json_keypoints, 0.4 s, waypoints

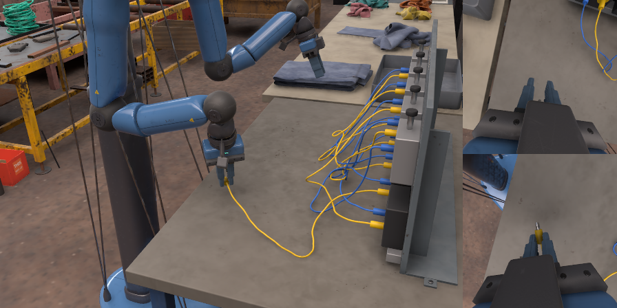R 307 -175 69, -7 21 -98, 84 53 6, 13. L 409 440 172, 37 3 -93, 8 -100 0, 24. Base. Camera 732 -1136 681, -35 82 -46, 93 37 -4
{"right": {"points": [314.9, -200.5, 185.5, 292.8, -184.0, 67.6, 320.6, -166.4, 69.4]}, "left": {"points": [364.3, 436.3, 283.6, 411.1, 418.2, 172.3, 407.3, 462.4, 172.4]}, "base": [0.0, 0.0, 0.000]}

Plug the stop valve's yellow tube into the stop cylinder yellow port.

{"right": {"points": [366.4, -216.4, 214.4, 362.4, -190.1, 96.9, 382.4, -188.0, 98.4]}, "left": {"points": [364.1, 436.3, 283.6, 410.9, 418.2, 172.4, 407.2, 462.5, 172.4]}, "base": [-0.1, -0.1, 0.000]}
